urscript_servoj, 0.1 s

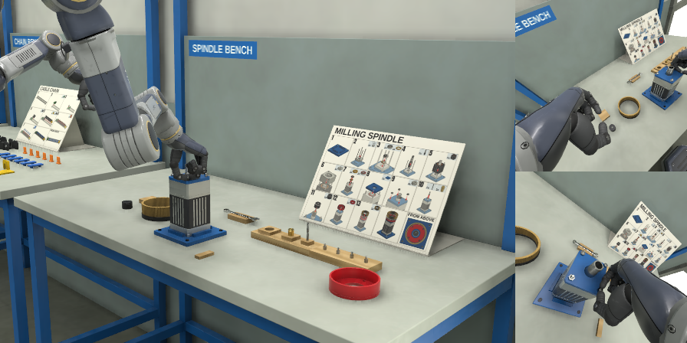R joints 17 20 -63 85 -13 -73 58, 480 -34 1008, 0 0 -100, 99 -14 0, 0, tips 17 36 105, 19 57 108, 6 43 73, -10 40 66, -22 39 59. L joints 76 38 -52 88 66 -86 -21, 462 352 1153, -8 -33 -94, -97 25 -1, 8, tips 18 -30 106, 18 -64 108, 6 -43 74, -10 -40 66, -21 -39 59. Torso joints 843. Base. Camera -478 -1222 1382, 70 68 -22, 70 -71 1
servoj([0.2933, 0.3432, -1.1063, 1.4805, -0.2299, -1.2697, 1.0141]) # right
rq_move(255) # right
set_thumb([0.017, 0.036, 0.105]) # right
set_index([0.019, 0.057, 0.108]) # right
set_middle([0.006, 0.043, 0.073]) # right
set_ring([-0.010, 0.040, 0.066]) # right
set_little([-0.022, 0.039, 0.059]) # right
servoj([1.3292, 0.6665, -0.9120, 1.5415, 1.1435, -1.4971, -0.3732]) # left
rq_move(233) # left
set_thumb([0.018, -0.030, 0.106]) # left
set_index([0.018, -0.064, 0.108]) # left
set_middle([0.006, -0.043, 0.074]) # left
set_ring([-0.010, -0.040, 0.066]) # left
set_little([-0.021, -0.039, 0.059]) # left
set_torso([0.843])
set_base([0.000, 0.000, 0.0000])

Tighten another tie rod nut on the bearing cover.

servoj([0.2077, 0.3653, -1.0706, 1.4447, -0.2681, -1.3515, 1.1717]) # right
set_thumb([0.018, 0.038, 0.104]) # right
set_index([0.019, 0.052, 0.106]) # right
set_middle([0.006, 0.043, 0.070]) # right
set_ring([-0.010, 0.040, 0.063]) # right
set_little([-0.020, 0.039, 0.057]) # right
servoj([1.3289, 0.6671, -0.9119, 1.5407, 1.1438, -1.4972, -0.3735]) # left
rq_move(232) # left
set_thumb([0.018, -0.031, 0.107]) # left
set_index([0.017, -0.064, 0.108]) # left
set_middle([0.006, -0.044, 0.074]) # left
set_ring([-0.010, -0.040, 0.065]) # left
set_base([0.000, 0.000, -0.0002])
